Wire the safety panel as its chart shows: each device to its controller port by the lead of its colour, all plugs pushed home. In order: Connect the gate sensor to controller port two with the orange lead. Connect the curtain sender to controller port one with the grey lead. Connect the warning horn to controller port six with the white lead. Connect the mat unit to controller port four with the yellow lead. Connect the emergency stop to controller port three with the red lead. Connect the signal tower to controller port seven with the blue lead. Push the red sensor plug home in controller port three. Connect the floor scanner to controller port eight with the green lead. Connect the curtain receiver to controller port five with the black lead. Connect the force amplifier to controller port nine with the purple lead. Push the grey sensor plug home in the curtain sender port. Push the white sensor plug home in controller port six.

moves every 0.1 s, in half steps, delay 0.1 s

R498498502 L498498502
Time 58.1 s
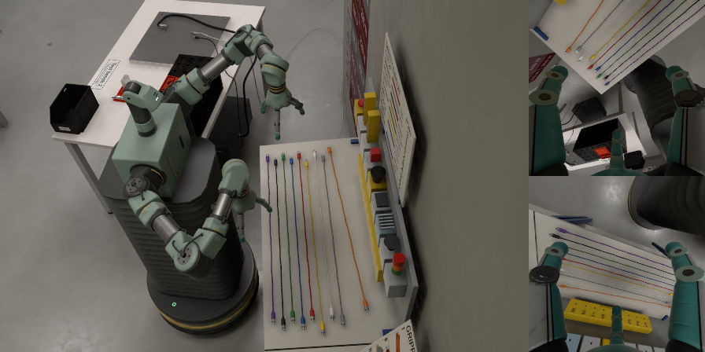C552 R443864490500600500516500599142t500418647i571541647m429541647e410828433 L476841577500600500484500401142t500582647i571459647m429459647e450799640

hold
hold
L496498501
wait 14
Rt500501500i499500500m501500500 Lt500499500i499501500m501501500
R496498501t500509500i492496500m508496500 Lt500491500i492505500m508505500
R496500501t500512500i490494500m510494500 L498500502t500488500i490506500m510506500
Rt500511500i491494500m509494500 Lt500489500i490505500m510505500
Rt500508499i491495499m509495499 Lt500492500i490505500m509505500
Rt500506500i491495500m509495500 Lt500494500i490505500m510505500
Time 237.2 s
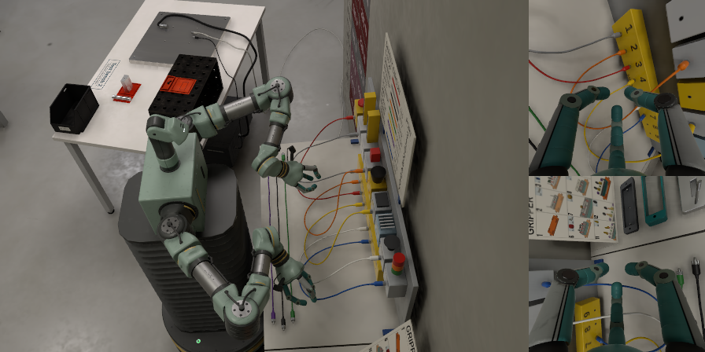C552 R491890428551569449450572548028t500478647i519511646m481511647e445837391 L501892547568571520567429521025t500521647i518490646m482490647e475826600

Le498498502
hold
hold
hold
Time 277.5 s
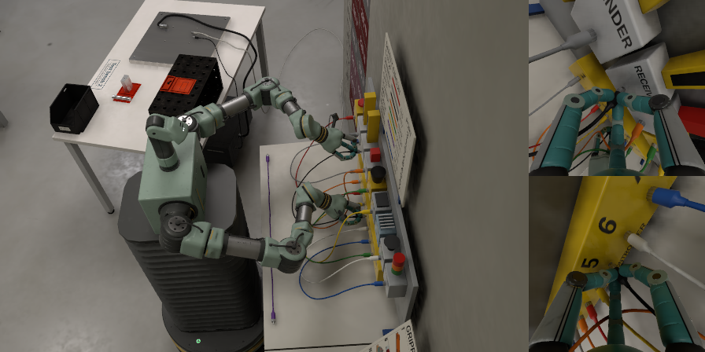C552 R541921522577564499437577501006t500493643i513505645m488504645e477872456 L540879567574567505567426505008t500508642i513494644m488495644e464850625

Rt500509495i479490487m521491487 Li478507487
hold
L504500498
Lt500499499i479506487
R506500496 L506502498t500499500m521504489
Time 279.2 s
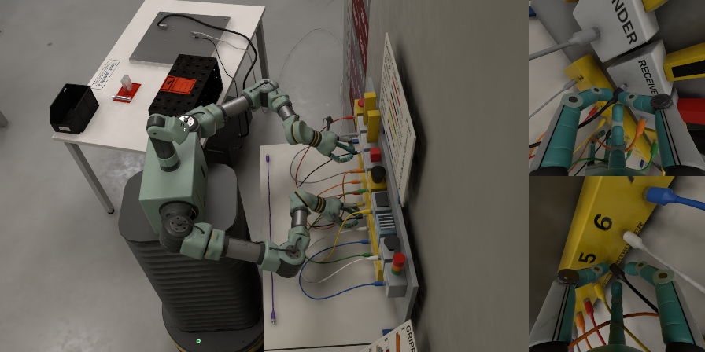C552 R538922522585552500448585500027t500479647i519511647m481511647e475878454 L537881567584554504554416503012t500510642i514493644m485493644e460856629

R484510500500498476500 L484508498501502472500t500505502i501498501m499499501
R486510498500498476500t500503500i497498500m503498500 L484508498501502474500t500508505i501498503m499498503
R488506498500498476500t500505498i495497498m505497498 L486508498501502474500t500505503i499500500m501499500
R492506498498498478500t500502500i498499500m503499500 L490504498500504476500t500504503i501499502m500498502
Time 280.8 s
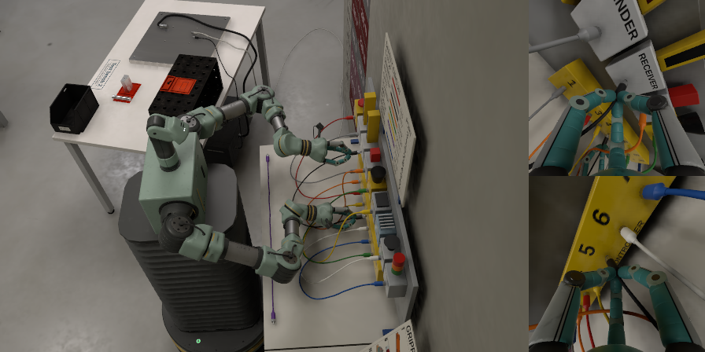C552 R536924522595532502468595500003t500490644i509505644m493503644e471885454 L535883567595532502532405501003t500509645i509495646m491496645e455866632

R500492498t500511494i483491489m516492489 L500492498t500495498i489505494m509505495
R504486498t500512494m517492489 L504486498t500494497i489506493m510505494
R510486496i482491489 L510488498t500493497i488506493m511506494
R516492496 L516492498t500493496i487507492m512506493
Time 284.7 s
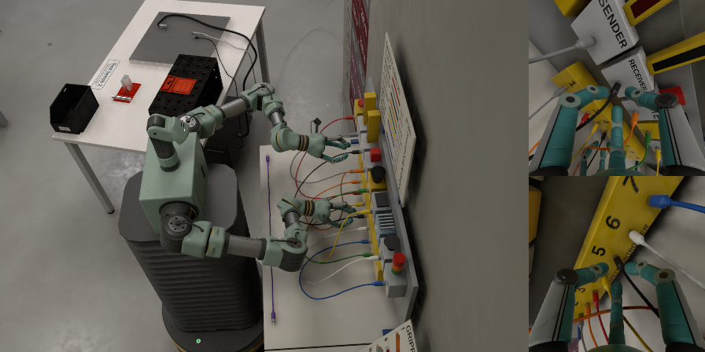C552 R531916523593538500462593501029t500478647i519511646m480511647e478870457 L530875569592538505538408503028t500522647i519489646m481489647e456860633

R432430507503514526500e504490512 L431460569495478532500
R428434503501512526500e508480516 L426476589495478532500
R424438501502512524500m500500499e510472520 L424488601495480530500
R422438498502510522500e517434526 L420496606495482528500
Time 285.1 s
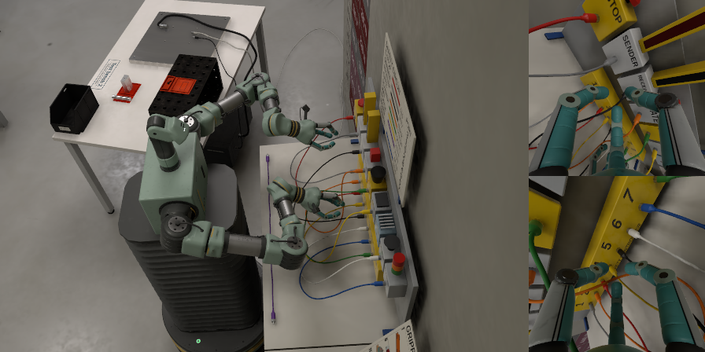C552 R519904524585552494448585505028t500478647i519511646m480511647e479867459 L518869582582555515553416512028t500522647i519489646m481489647e450850641

R420440496502512520500e523392530 L418500606495482526500
R424446483502514518500e521350532 L422504597498480522500
R429458463502520516500 L428512583498478518500
R439476433502528512500e502360508 L439522561498472514500
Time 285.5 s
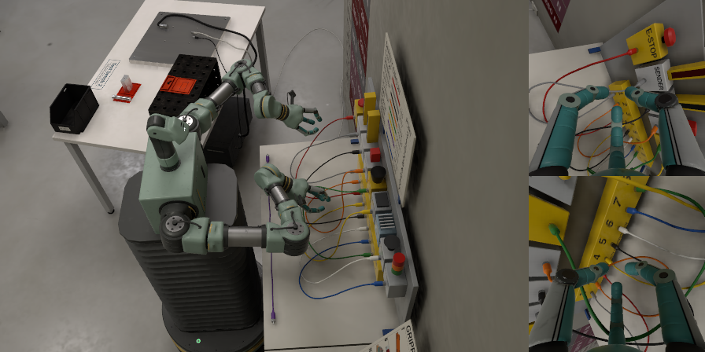C552 R506895523578562490439579510028t500478647i519511646m481511646e482845464 L504870601572566522563425520028t500522647i519489646m481489647e434844652

R448494405502536508500e494392496 L447532539500466508500
R456508383500542506500e490416486 L458538523502462504500
R458516373500546504500e490444476 L468542515502462500500
R461518369500546502500e491456466 L474544511502460500500
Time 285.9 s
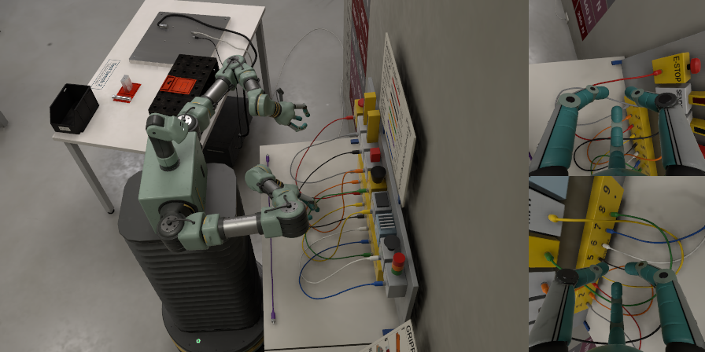C552 R496894507571565475439576523028t500478647i519511646m481511646e481828462 L494877609563570535561428534028t500522647i519489646m481489647e433843653

R461518369500546502500e491468458 L474544511502460500500
R461520369500546502500e491476450 L468544511502460500500
R461518369500546502500e489486446 L464544511502460498500
R459520369500546500500e489496434 L460544511502460498500e538462475
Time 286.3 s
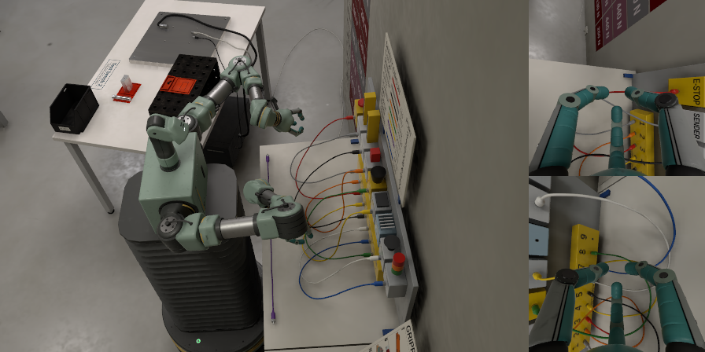C552 R490898483561566457447575539028t500478647i519511646m481511646e479822454 L489885612553569549551428547028t500522647i519489646m481489647e439841649

R461518371500546500500e488508418 L456544511502460498500e539454469
R460520371500546500500e482514408 L452542513500458500500e541450469
R462518371500544502500e476514400 L446544513500458500500
R460518371500544502500e468514393 L444544515502458500500
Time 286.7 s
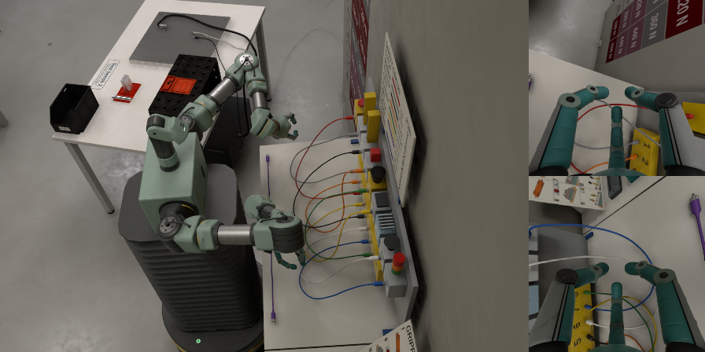C552 R482902460547566442460575553028t500478647i519511646m481511646e476824439 L481894615540568561538427557028t500522647i519489646m481489647e446833644

R460518371500544500500e460516389 L442546513502460500500
R460520371500544500500e450520385 L448546513502460500500
R460520373500544500500e440522383 L454544513502460498500
R460526399500540500500 L456548505502462498500
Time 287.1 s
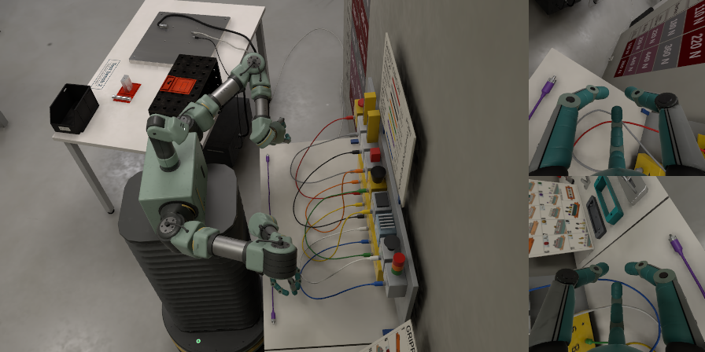C552 R475906437529567432475574562028t500478647i519511646m481511646e468826418 L472902618523567570522426564028t500522647i519489646m481489647e452832639

R453536435500536500500 L452554495500466500500
R450548487500530500500 L448560481500472500500e539542465
R445558527500528500500 L445566471500476500500e543556457
R443566553500524502500e549572569 L445570463500478500500e549562445
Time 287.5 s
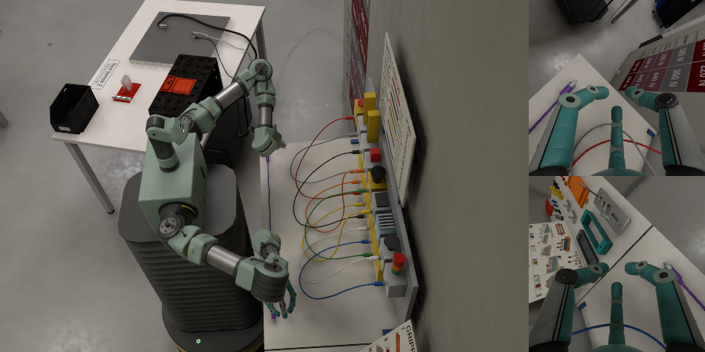C552 R467913426514567427489574566028t500478647i519511646m481511646e467832416 L463912617509567574509425566028t500522647i519489646m481489647e459838632

R441568561500524502500e545582571 L443570461500480500500e543562443
R449558553500520500500e533576557 L451558465500482500500
R459546541500514500500e525554550 L459544471500486500500
R474528523502508500500 L474528481
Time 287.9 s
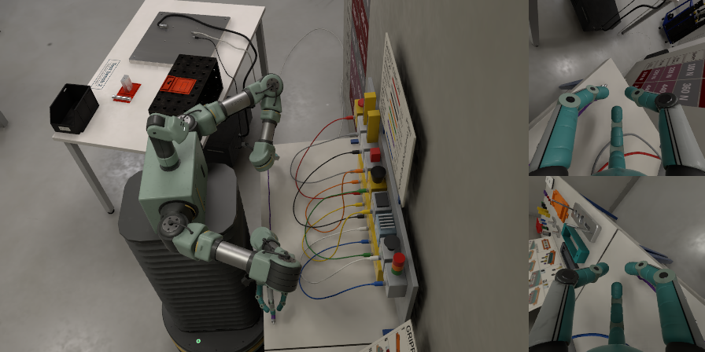C552 R457924436503567425498575567028t500478647i519511646m481511646e475845428 L454924610501566575500425566028t500522647i519489646m481489647e466848622

R486508510
hold
R498500500500500500500
hold
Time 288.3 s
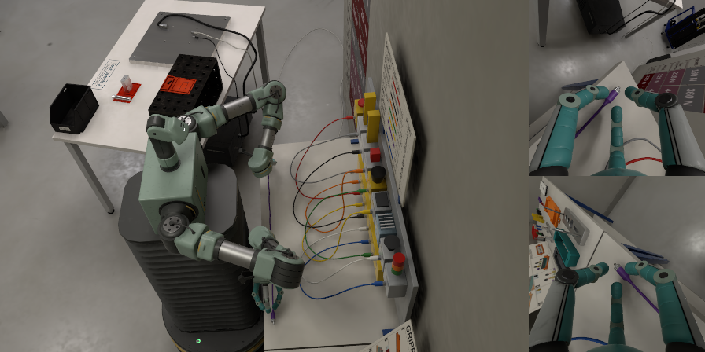C552 R455927438501567426499574567028t500478647i519511646m481511646e475846429 L451927609499566575499425566028t500522647i519489646m481489647e466849621

hold
hold
hold
L498498502
R500496500
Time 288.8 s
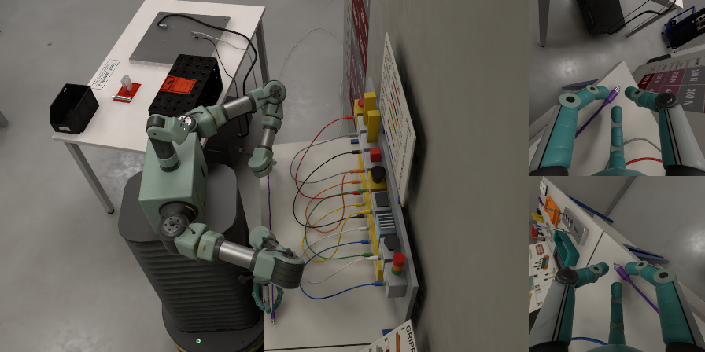C552 R455927438501567426499574567028t500478647i519511646m481511646e475847430 L452927609499566575499425566028t500522647i519489646m481489647e466849621

hold
hold
hold
R510510484 L510510516498500500500
R521522472 L519522530
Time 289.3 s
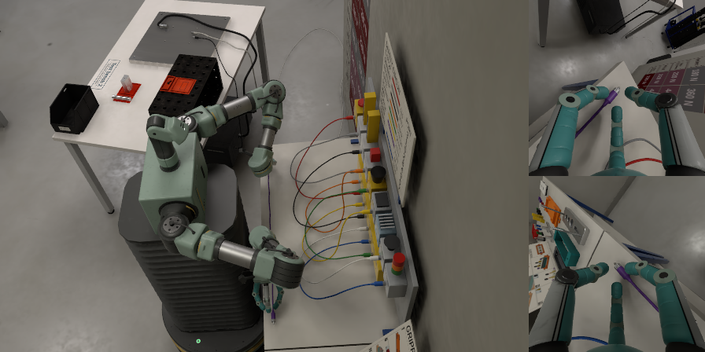C552 R455927438501567426499574567028t500478647i519511646m481511646e475847429 L452927609499566575499425566028t500522647i519489646m481489647e465850622

R521528472 L519526530
R508522486 L510522516
R500516496 L502516502500500498500
R498514498 L498512500
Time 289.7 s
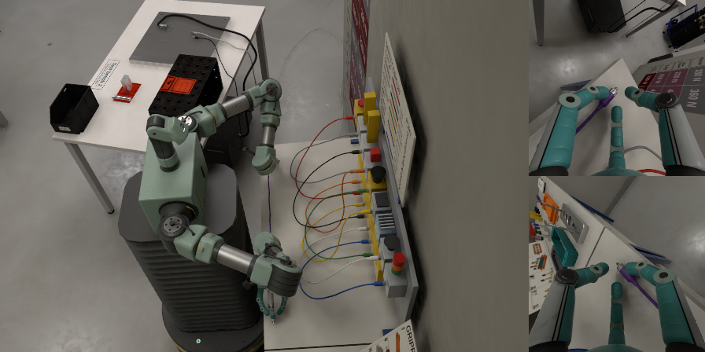C552 R459932434501567426499574567028t500478647i519511646m481511646e473850425 L455931613498567574499426567028t500522647i519489646m481489647e462853627

R498512500 L498510498
R498510500 L498508500
R498506500 L498506500
R498504500 L498504500
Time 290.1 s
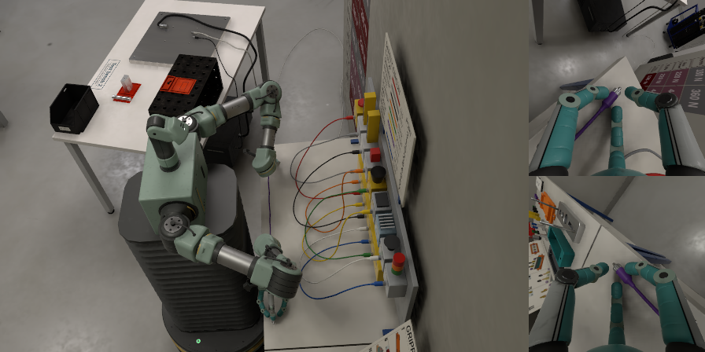C552 R459934434501567426499574567028t500478647i519511646m481511646e473852425 L455934613499567574498426567028t500522647i519489646m481489647e462855627

R498506502 L498506498
R498512504t500503500i497499500m503499500 L498510496t500498500i498501500m503502500
Rt500504499i496499499m503499499 L498510496t500496498i496502498m505502498
R498508500t500508497i490497497m509497497 Lt500491497i490504496m510504496
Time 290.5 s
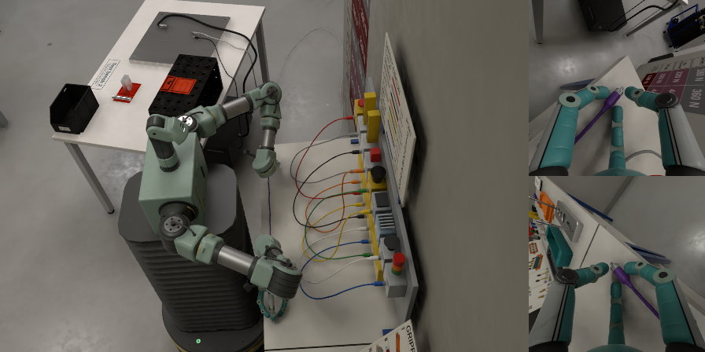C552 R459935435502567426499574567025t500479647i519507646m481507646e473853426 L455935613499567574498426567025t500521647i519492646m481492646e462856626

R498506498t500512494i485495493m515495493 Lt500488495i484506493m515506493
Rt500511495i486496494m514496494 Lt500490496m513505494
Rt500494503i504506503m497506503 Lt500506503i504495503m496495503
Rt500494503i502505502m498505503 L498498498t500506503i502496502m498496502
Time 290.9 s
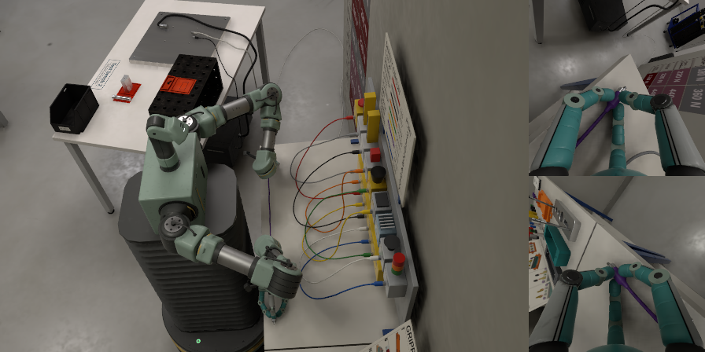C552 R459936435501567426499574567010t500488643i513504643m487504643e473854426 L455936613499567574498426567010t500511643i513495644m487495644e462857626

Rt500500501i495501499m504502499 Lt500500501i495500499m505500499
Rt500508496i489497495m510498495 Lt500491496i489504495m512504495
Rt500510495i487496494m513496494 Lt500489495i487505493m514505493
Rt500508496i486496494m513496494 Lt500492496i486505493m514505493
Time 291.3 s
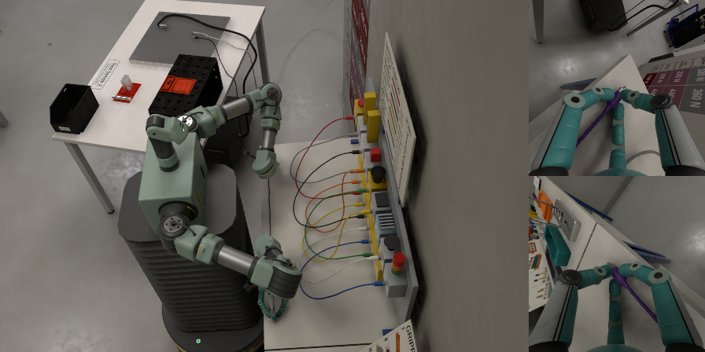C552 R459936435502567426499574567011t500487644i513504644m487504643e473854426 L455936613499567574498426567010t500512644i513496644m487496644e462857626

hold
R498498500t500506498 L498496500
R498488500i486497493m513497494 L498486498m514504493
R498474502e500486500 L498474496i486504493
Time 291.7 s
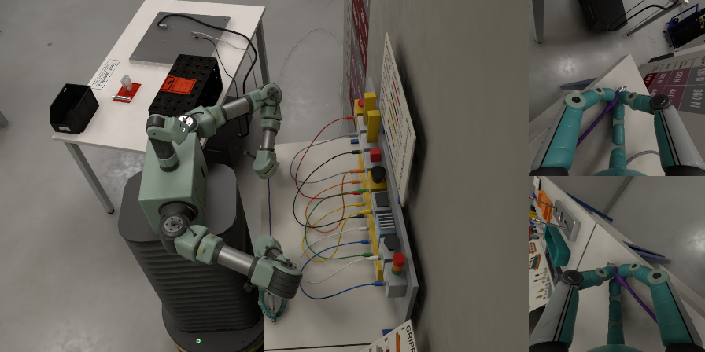C552 R459936435501567426499574567010t500488644i513503644m487504643e473854426 L455936613499567574498426567009t500511643i513496644m487496644e462856626

R498456506i486496493m514497494 L498456492t500496498
R498446508t500503498m515496493 L496446490t500497499i485504493
R498456508 L496456492m515504492
Rt500502499i485496492 Li485504492e500490500
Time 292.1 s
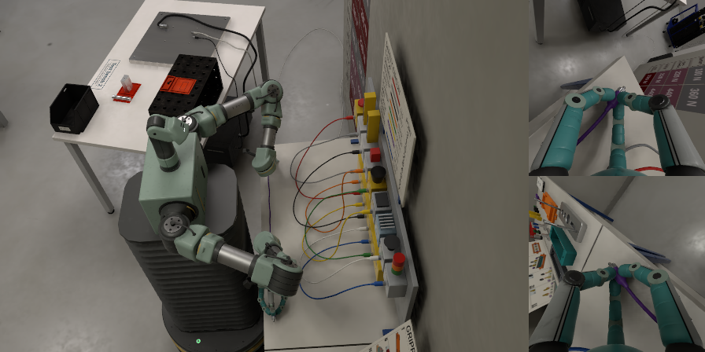C552 R459929436502567426499574567009t500490643i513504644m487504644e474847426 L455929611499567574498426567008t500509643i513496644m487496644e464849625

Rm515497493
Li484504492
hold
R500494500m515497492 L500494500i484503492
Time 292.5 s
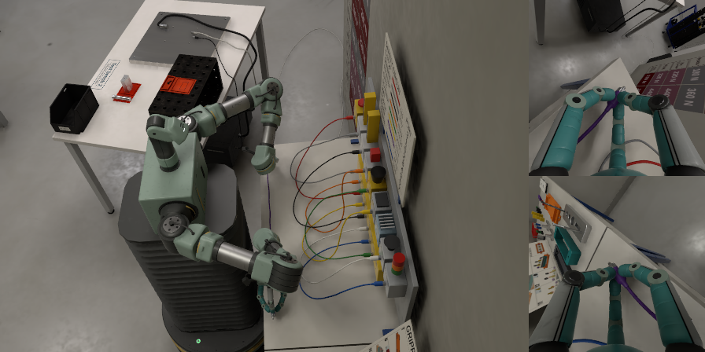C552 R459928436501567426499574567009t500489643i513504644m487504644e474846427 L455927611499567574498426567008t500509643i513496644m487496644e463850626

R510480504500496500500 L510480494500504500500
R524460508500490500500 L526460491500510500500t500498499m516503492
R544434517500482500500i484497491e502442506 L546434483498518500500
R560416523500476500500e498432500 L560416477498524500500
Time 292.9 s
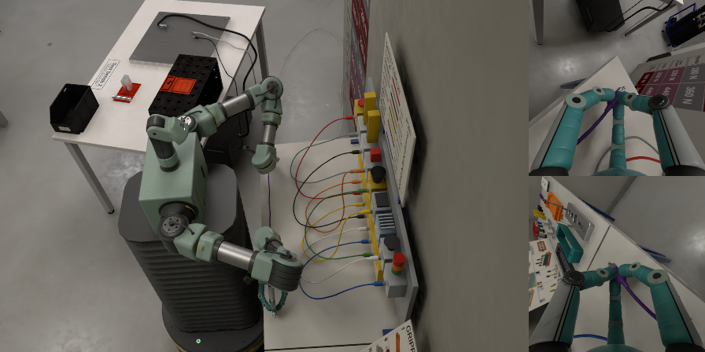C552 R461924437504567426496574567009t500489643i513504644m487504644e474841427 L458923610501567574501426567008t500509643i513495644m487495644e464844625

R563412527500470500500m516498492e496430502 L565408465500528500500
R559422527500468502500t500502500 L563412451500532502500
R551440529500464502500 L555420427500536502500i483503491
R547454531502460500500t500501500 L550430409500540502500
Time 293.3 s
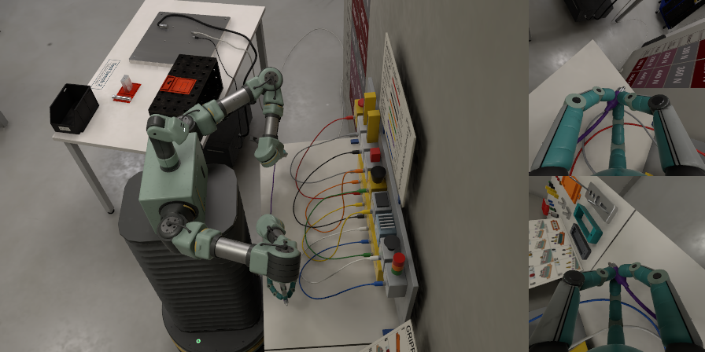C552 R473909442517567428484574565009t500490643i513504644m487504644e473829428 L469908604514568572513427567008t500509643i513495644m487495644e466831620

R541466533502456500500i483497491 L544436395500544500500m517503492e536458421
R539472533502456500500 L540440389498544500500
R537474533502456500500 L540442387498546500500t500499500
R537474533502456500500 L540444387498544500500m517503491e518456420
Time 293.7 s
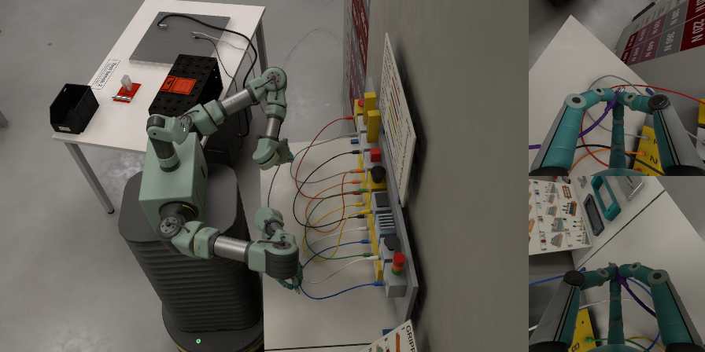C552 R482903448534568436467573560009t500490644i513504644m487505644e473827427 L478897585532569566531427561008t500509643i513495644m487495645e472823605

R535474533502454500500i483498491 L540442387498544500500e513464430
R537474533502454502500m517498492 L540440387498544500500e507466438
R537474533502454502500 L540440389498546502500e505474450
R537476533502456500500e481534458 L540444389498546502500i482503491m518503491e505486456
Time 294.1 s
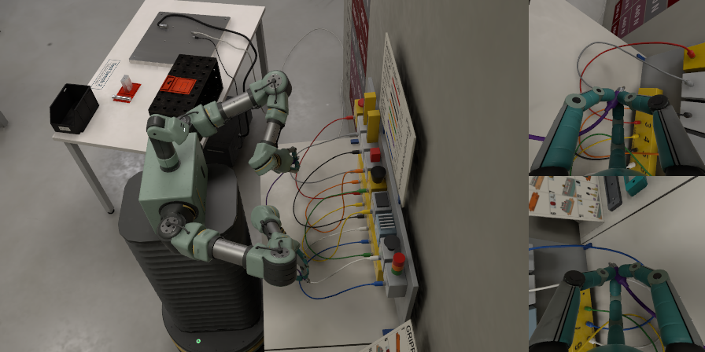C552 R489899455550570448450572549009t500490644i513504644m487505644e470831421 L486887564548569554547428551008t500509643i513495644m487495645e474816592

R537474535502456500500i482497491 L540442389498546502500
R537474535502454500500m517497491 L542444391498546500500e507504466
R537474535502454500500t500499500 L542442393498544500500
R537476533502456500500i482497490 L542444391496544500500t500499500
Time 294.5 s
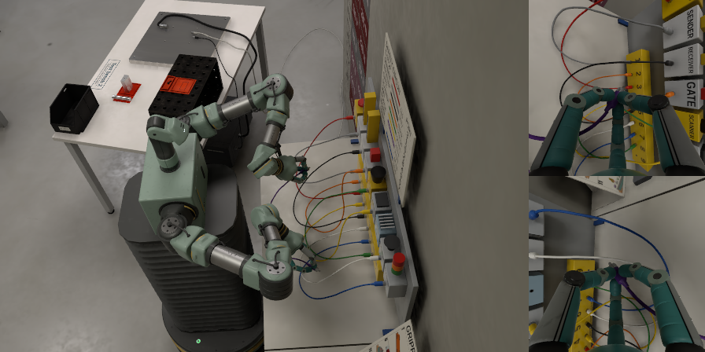C552 R497895461561571465438571534009t500490644i513505644m487505644e466838413 L495877544560570538560429536008t500509643i513495645m487495645e475814585

R541486527502458498500 L544452389498542498500t500500501
R548500521502462496500 L550462389498538496500e519550456
R554520511502466492500e459590459 L558476389500534492500i482503490e519560444
R560534505504470490500i482498491m517498491 L562486387500530490500m518503490e519576436
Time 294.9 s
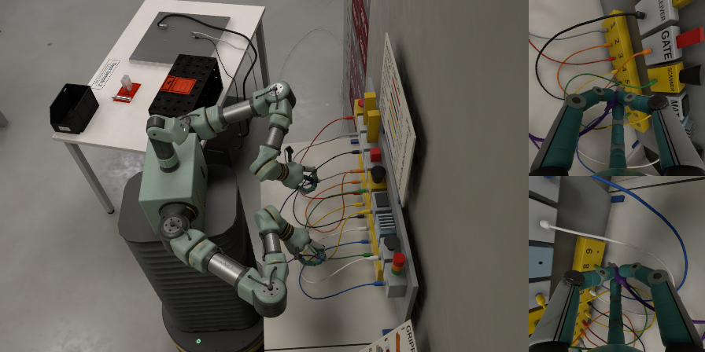C552 R505894466569570482432571519009t500489644i513504644m487505644e461850406 L504870523568570522567429521008t500509644i513495645m487495645e477820577

R562544501504472488500 L564494387500528490500e517596430
R562546501506474488500 L564496387500526490500e511606424
R562548503506474488500 L564498391500524490500i482502491m518503491e504606420
R562548503506476490500 L562504393500522488500t500501500
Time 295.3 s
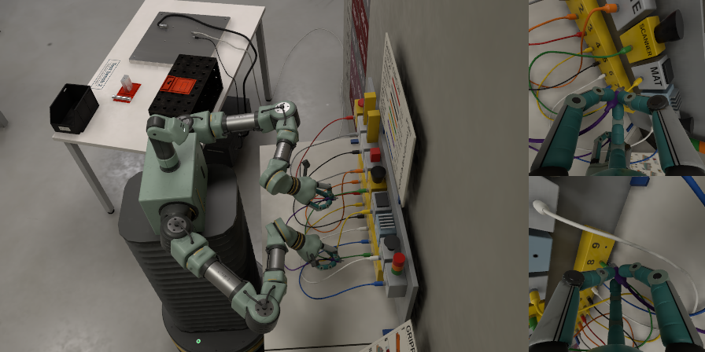C552 R517902466575566495434575510009t500489644i513505644m487505644e454861401 L516868502574567511566425509008t500509644i513495645m487495645e479836564

R562552503504480492500 L562512397500518490500
R560554503504484492500 L562522403500514492500i482502490
R558562505e504524516 L562538421500510494500
R558562505 L559550443498506494500m518502491
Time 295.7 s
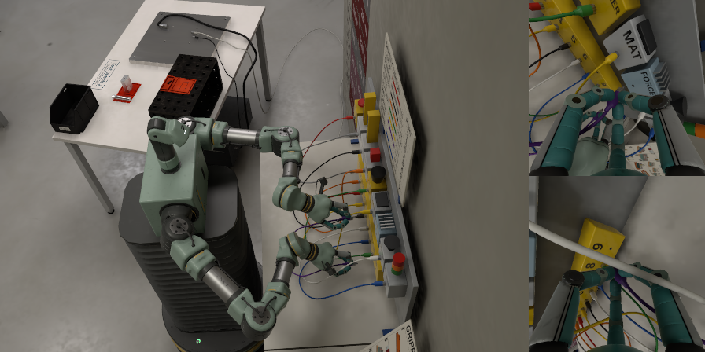C552 R528911466578562506437578505009t500489644i513505644m487505644e452867401 L528871484577563504563423502009t500510644i512495645m487495645e477847549

R550554507502498498500 L551548469
R538542505t500500501 L538540489
R518524504 L520522500
R506508502 L506506502
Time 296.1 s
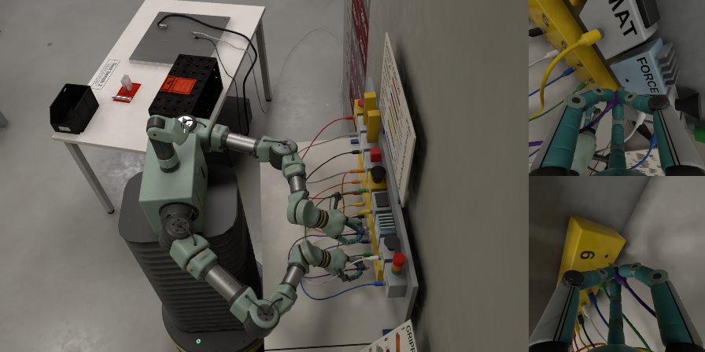C552 R537921467578562507438578505009t500489644i513505644m487505644e454870405 L537879478578562502562422502009t500510644i512495644m487495645e475851545

hold
L496498502
hold
hold
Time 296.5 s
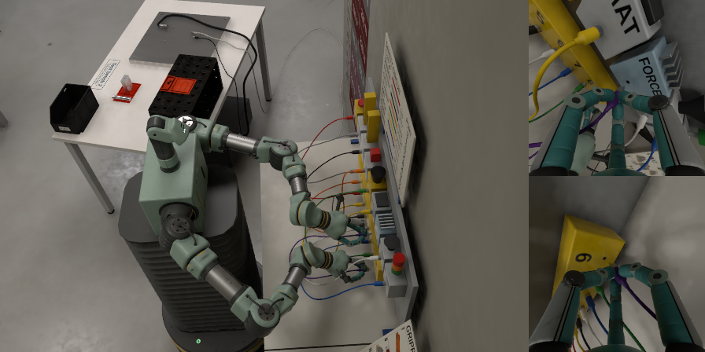C552 R538921467578562507438578505009t500489644i513505644m487505644e454870405 L537880477579562502562421502009t500510644i512495644m487495645e475851545

Rm518498491
R498496504 L496496504
R498494506 L496496506
hold
hold
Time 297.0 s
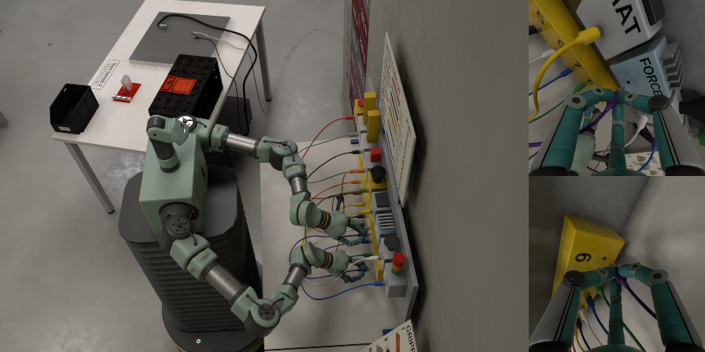C552 R538921467578562507438578505009t500489644i513505644m487505644e455870405 L538880478579562502562421502009t500510644i512495644m487495645e476851545

hold
Lt500501500
hold
R502496502500500502500t500503498i476495485m523494485 L502496502500500502500t500497498i476505485m524506485
